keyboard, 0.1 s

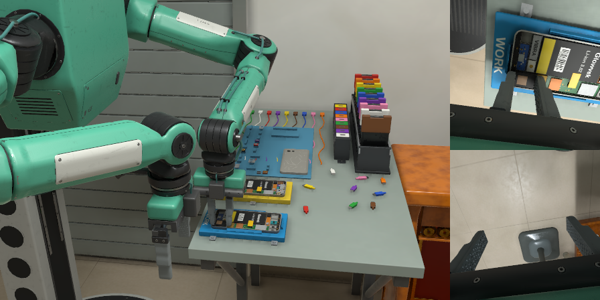R -100 518 732, 0 100 0, 18 0 98, 110. L -28 633 1012, -1 100 0, 98 1 -18, 27. Base. Camera 666, -1 41 91, 100 3 0

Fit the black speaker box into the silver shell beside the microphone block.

L> z4
